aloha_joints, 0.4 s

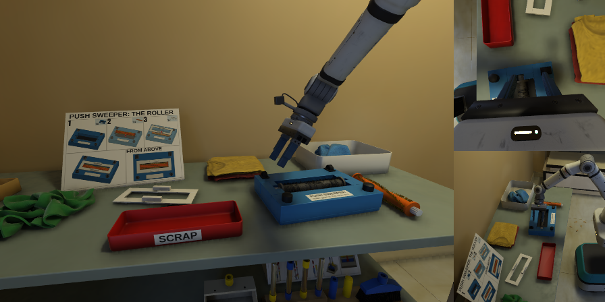R joints 2 30 101 39 53 71, 614 95 130, 7 50 -86, 99 -13 0, 54. Torso joints 380. Base. Camera 107 379 316, 93 -24 -27, -26 -97 -3
[0.032, 0.530, 1.754, 0.686, 0.924, 1.231, 0.49, 0.380, 0.000, 0.000, 0.000]

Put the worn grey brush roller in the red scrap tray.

[0.197, 0.507, 1.794, 0.628, 1.015, 1.063, 0.48, 0.380, 0.000, 0.000, 0.000]
